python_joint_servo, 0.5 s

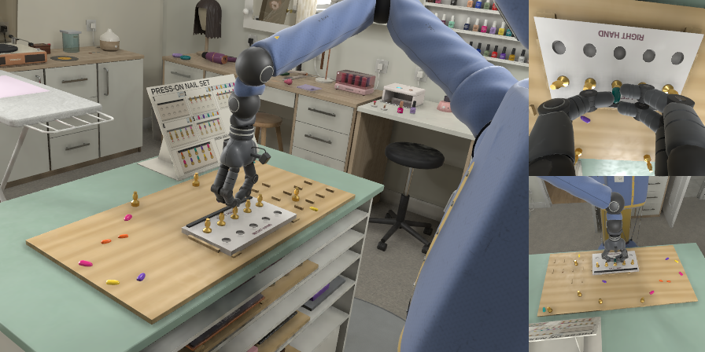R joints 121 38 -126 117 -64 14 82, 683 -209 871, 1 1 -100, 12 99 1, 6, tips 0 -16 159, 15 14 160, -15 12 160. Torso joints 570. Base. Camera 88 860 1443, 40 -83 -37, -88 -47 9
arm.servo_j([2.108, 0.660, -2.205, 2.044, -1.124, 0.239, 1.427])
arm.gripper.move(0.006)
arm.move_thumb(0.000, -0.016, 0.159)
arm.move_index(0.015, 0.014, 0.160)
arm.move_middle(-0.015, 0.012, 0.160)
torso.move(0.570)
base.move(0.000, 0.000, 0.000)

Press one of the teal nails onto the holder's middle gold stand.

arm.servo_j([2.106, 0.658, -2.207, 2.043, -1.128, 0.238, 1.427])
arm.gripper.move(0.004)
arm.move_thumb(0.000, -0.014, 0.158)
arm.move_index(0.015, 0.012, 0.160)
arm.move_middle(-0.015, 0.012, 0.159)
base.move(0.000, 0.000, -0.001)
